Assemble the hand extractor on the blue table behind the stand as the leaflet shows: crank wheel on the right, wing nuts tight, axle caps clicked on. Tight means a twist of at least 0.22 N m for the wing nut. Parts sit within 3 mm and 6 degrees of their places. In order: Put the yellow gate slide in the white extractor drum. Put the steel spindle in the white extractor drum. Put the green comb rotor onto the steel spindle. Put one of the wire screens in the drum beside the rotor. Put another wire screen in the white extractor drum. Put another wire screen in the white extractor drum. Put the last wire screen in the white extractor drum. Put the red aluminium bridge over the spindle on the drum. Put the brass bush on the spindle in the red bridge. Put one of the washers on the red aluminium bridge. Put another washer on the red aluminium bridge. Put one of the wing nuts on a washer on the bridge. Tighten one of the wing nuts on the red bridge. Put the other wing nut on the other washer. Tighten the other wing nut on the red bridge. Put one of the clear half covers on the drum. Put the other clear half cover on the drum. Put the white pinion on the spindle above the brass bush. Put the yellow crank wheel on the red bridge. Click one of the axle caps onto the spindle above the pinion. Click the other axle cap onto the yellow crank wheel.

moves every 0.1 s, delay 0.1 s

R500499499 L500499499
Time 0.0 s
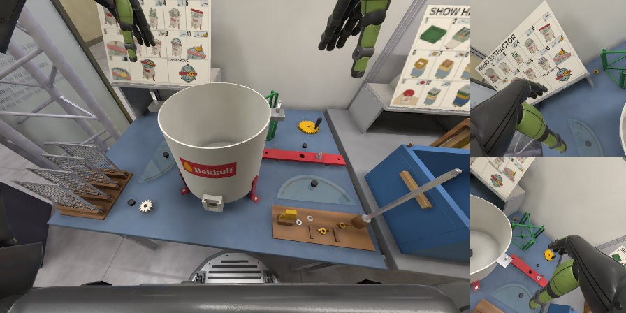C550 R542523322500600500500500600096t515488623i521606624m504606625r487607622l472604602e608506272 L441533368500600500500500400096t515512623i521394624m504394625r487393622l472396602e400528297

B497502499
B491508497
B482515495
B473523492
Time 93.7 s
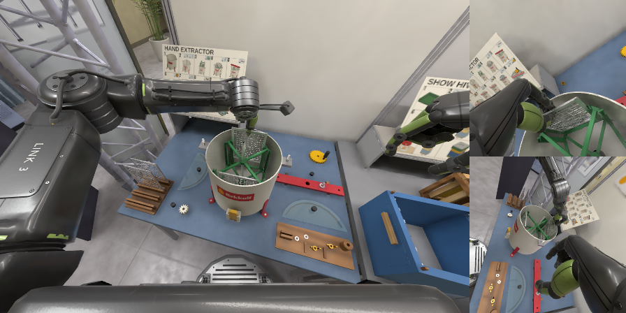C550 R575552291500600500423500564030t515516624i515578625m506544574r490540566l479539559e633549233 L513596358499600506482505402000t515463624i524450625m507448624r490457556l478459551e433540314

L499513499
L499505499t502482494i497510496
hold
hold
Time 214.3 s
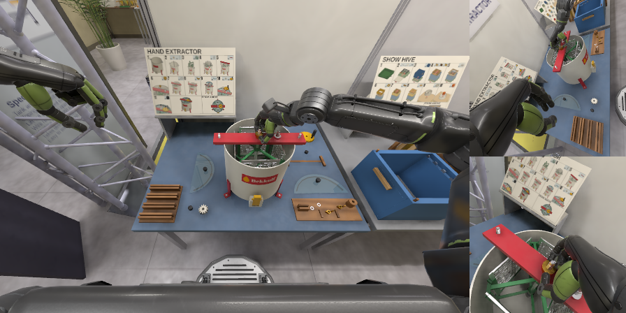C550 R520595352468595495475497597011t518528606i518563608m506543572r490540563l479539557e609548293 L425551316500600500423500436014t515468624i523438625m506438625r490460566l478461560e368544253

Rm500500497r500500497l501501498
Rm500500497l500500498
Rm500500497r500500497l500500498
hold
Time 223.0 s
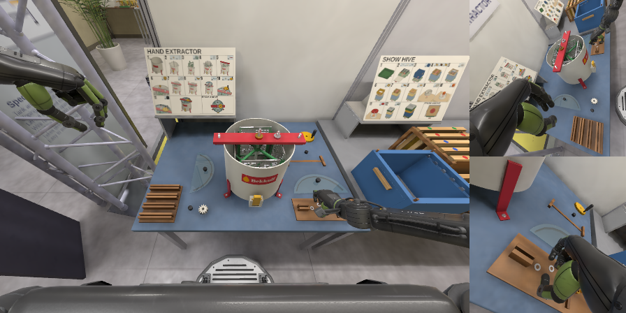C550 R588666317500600500500500600017t517525607i517569608m506544574r490540566l479539560e629565258 L425551316500600500423500436014t515468624i523438625m506438625r490460566l478461560e367544253

R495515503t500503500i500498500m500499500
R498512501t500501499i500498499
R499506500t500501500i500499500
R500501499i500498500
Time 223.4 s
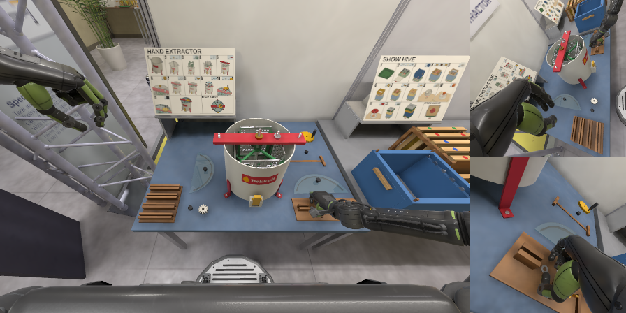C550 R586672318500600499500501600012t517528606i517566607m506543574r490540566l479539560e628568261 L425551316500600500423500436014t515468624i523438625m506438625r490460566l478461560e367544253

Rt500499500i500500501m500501500
Rt500500501
hold
R500500499
hold
R500500500t500500499
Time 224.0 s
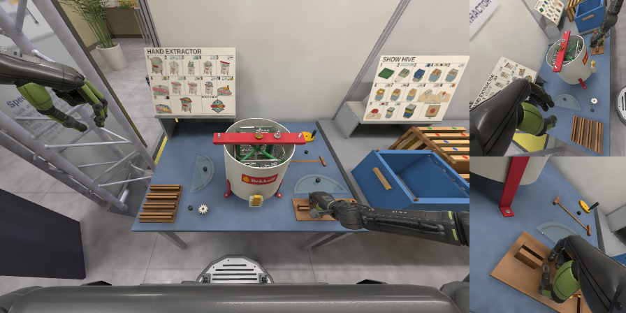C550 R586672319500600500500500600012t517528607i517566608m506544574r490540566l479539560e628568261 L425551316500600500423500436014t515468624i523438625m506438625r490460566l478461560e367544253

R500500500
R500501499
hold
R500500499
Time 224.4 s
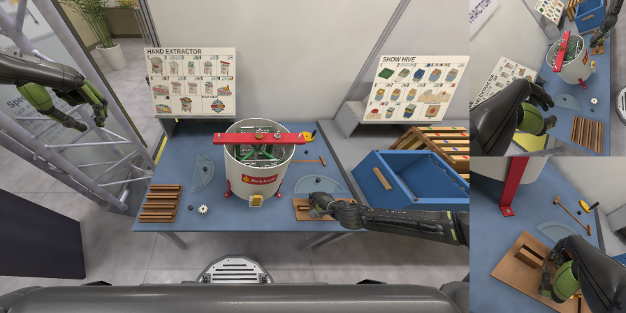C550 R586673319500600500500500600012t517528606i518566608m506544574r490540566l479539560e627569262 L425551316500600500423500436014t515468624i523438625m506438625r490460566l478461560e367544253

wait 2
Rt501505500i501495500
hold
Ri500495500
Rt500502500i500495500
Ri500495500
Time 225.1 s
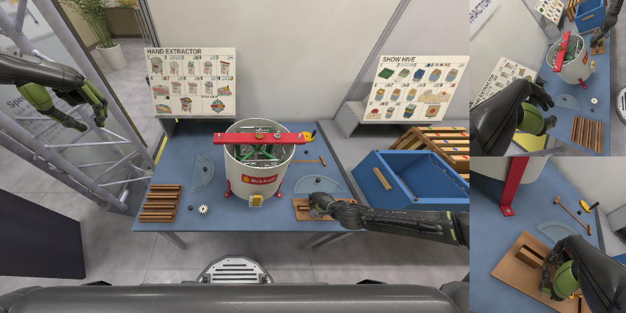C550 R586673319500600500500500600005t518533606i518560608m506544574r490540566l479539560e627569262 L425551316500600500423500436014t515468624i523438625m506438625r490460566l478461560e367544253

Rt500502500i501495500
Rt500499499i500499499
Rt500500499m500500498r500500498l500500498
Rt500503499i500498499m500500497r500500497
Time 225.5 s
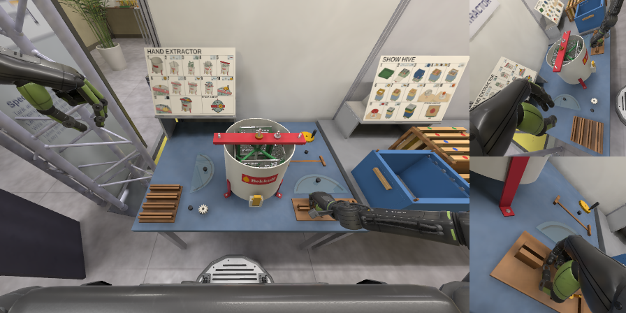C550 R586673319500600500500500600004t518532607i518558608m507544574r490540566l479539560e627569262 L425551316500600500423500436014t515468624i523438625m506438625r490460566l478461560e367544253

Rm500500497l501500497
Rt500502499m500500497r500501498l501501498
hold
hold
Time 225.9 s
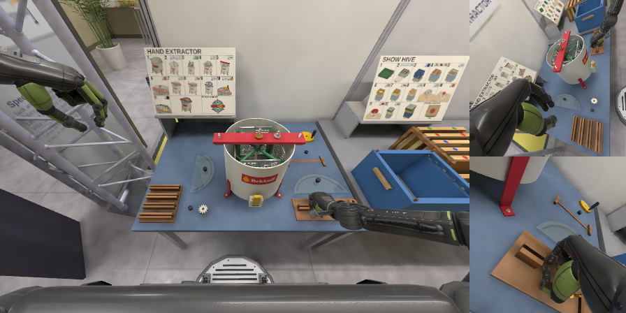C550 R586673319500600500500500600004t518533607i518558608m507544571r490540563l479539557e627569262 L425551316500600500423500436014t515468624i523438625m506438625r490460566l478461560e368544253

R500488500
R500473500
R500459500500499500500
R500450500500497500500
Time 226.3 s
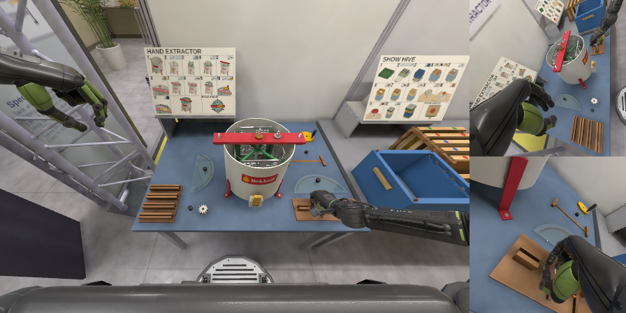C550 R586667319500600500500500600003t518533606i518558608m507544570r491541562l479540556e629566259 L425551316500600500423500436014t515468624i523438625m506438625r490460566l478461560e367544253

R499445501500496500500
R498445502500496500500
R496446505500496500500
R494446507500496500500
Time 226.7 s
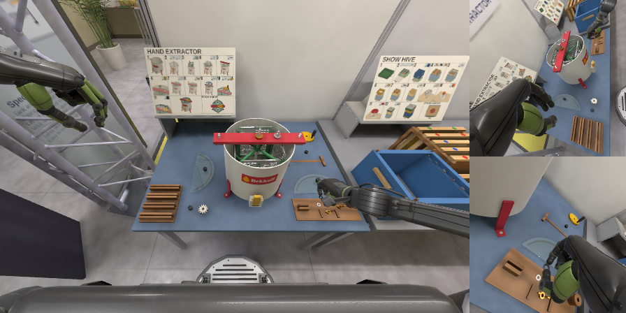C550 R586644319500600500495500600003t518533606i518558608m507544570r491541562l479540556e633557247 L425551316500600500423500436014t515468624i523438625m506438625r490460566l478461560e367544253

R491447510500496500500
R489449514499496500500
R487450518499496500500
R484452521500496500500
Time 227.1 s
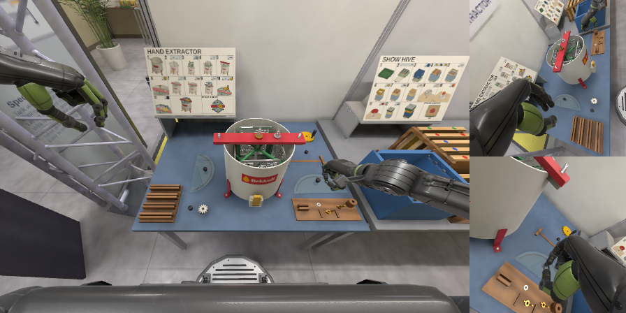C550 R581618325500600500488500599003t518533606i518558608m507544570r491541562l479540556e633553245 L425551316500600500423500436014t515468624i523438625m506438625r490460566l478461560e367544253

R481456525500496500500e495488529 Le500500499
R478459529500496500500
R476462532500496500500
R474465533500496501500
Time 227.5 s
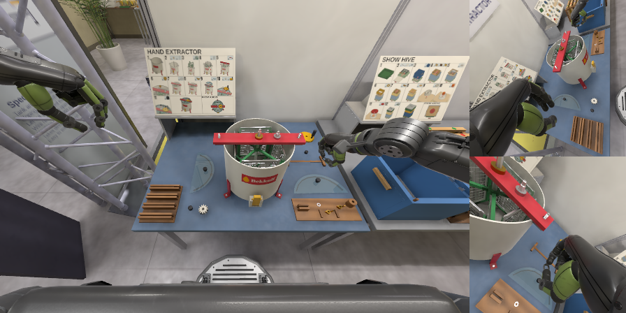C550 R573600336501600500481500598003t518533606i518558608m507544570r491541562l479540556e630548260 L425551316500600500423500436014t515468624i523438625m506438625r490460566l478461560e367544253

R474465534500496501500
R475470532500496500500e481481536
R482490523501497500500
R490509512
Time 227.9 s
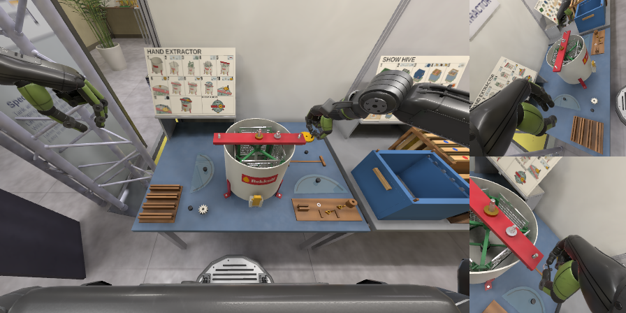C550 R563587349500600499476501597003t518533606i518558608m507544570r491541562l479540556e624542272 L425551316500600500423500436014t515468624i523438625m506438625r490460566l478461560e367544253

R496511504
hold
hold
hold
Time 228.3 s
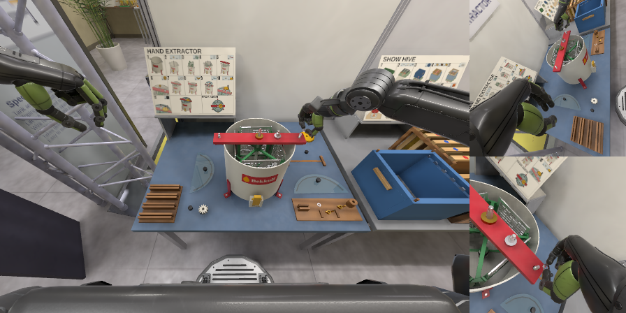C550 R560590353500600500475500597003t518533606i518558608m507544570r491541562l479540556e622542276 L425551316500600500423500436014t515468624i523438625m506438625r490460566l478461560e368544253

hold
R500500499
R499500498
R497500497
R496501497
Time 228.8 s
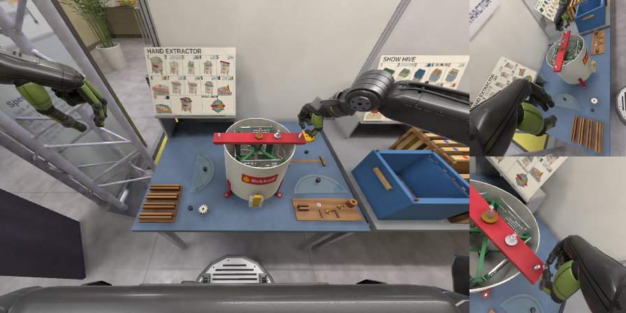C550 R560590353500600500475500597003t518533606i518558608m507544570r491541562l479540556e622542276 L425551316500600500423500436014t515468624i523438625m506438625r490460566l478461560e368544253

R496501497
R496501497
R497501497
R498501498
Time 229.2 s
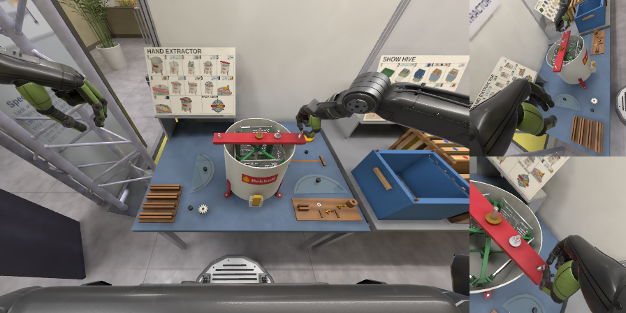C550 R557591352500600500475500597003t518533606i518558608m507544570r491541562l479540556e621542277 L425551316500600500423500436014t515468624i523438625m506438625r490460566l478461560e368544253

hold
R500501499
R500502499
R500502499
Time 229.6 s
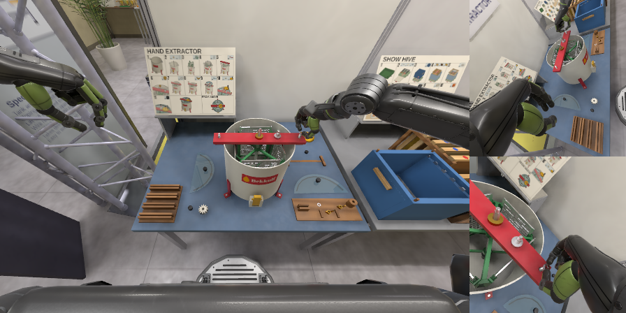C550 R557592352500600500475500597003t518533606i518558608m507544570r491541562l479540556e621542277 L425551316500600500423500436014t515468624i523438625m506438625r490460566l478461560e368544253

R501501499
R501501499
R500502499
R500503498
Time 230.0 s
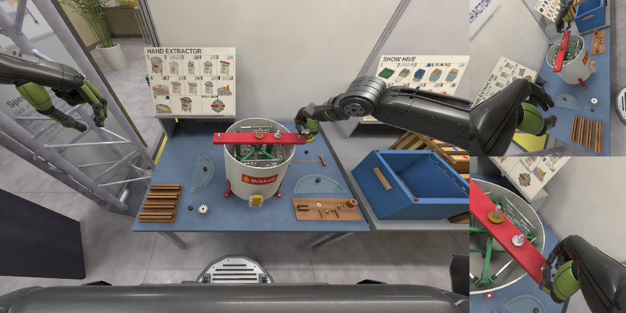C550 R557593352500600500475500597003t518533606i518558608m507544570r491541562l479540556e621543277 L425551316500600500423500436014t515468624i523438625m506438625r490460566l478461560e368544253

R500504498
R500498499t500501500i501496498
hold
hold
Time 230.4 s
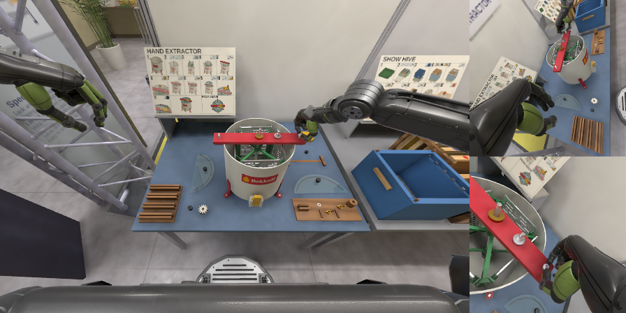C550 R557594352500600500475500597003t518533606i518559608m507544570r491541562l479540556e621543277 L425551316500600500423500436014t515468624i523438625m506438625r490460566l478461560e367544253

hold
hold
hold
hold
R501499498
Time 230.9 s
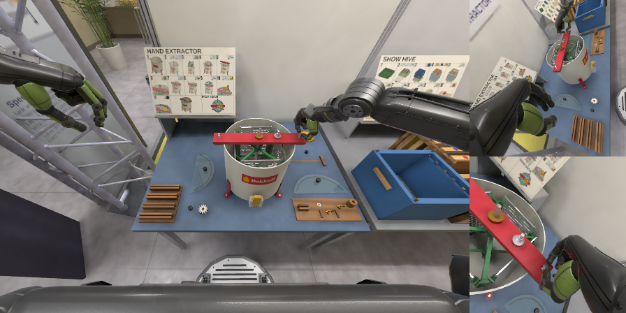C550 R557593352500600500475500597003t518533607i518558608m507544569r491541562l479540556e621543277 L425551316500600500423500436014t515468624i523438625m506438625r490460566l478461560e367544253

hold
R500500498
hold
R500500498
